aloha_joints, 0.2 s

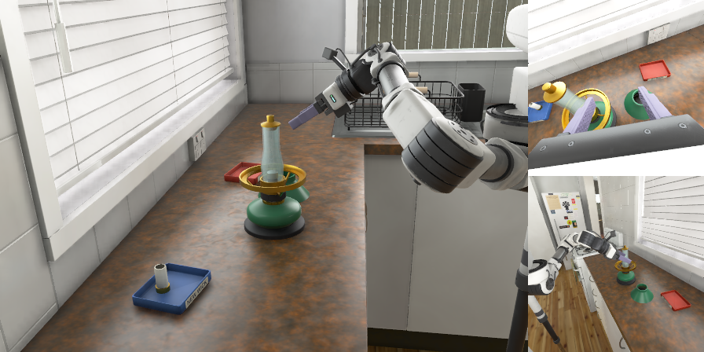R joints -60 105 57 137 108 82 108, 680 -99 226, 81 -16 -57, -20 -98 0, 76. Torso joints 581. Base. Camera 573 1006 513, 16 -92 -36, -99 -16 -4
[-1.047, 1.824, 0.993, 2.389, 1.883, 1.437, 1.886, 0.69, 0.581, 0.000, 0.000, 0.000]

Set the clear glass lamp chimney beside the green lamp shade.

[-1.161, 1.793, 0.943, 2.394, 1.859, 1.476, 1.920, 0.67, 0.582, 0.000, 0.000, 0.000]
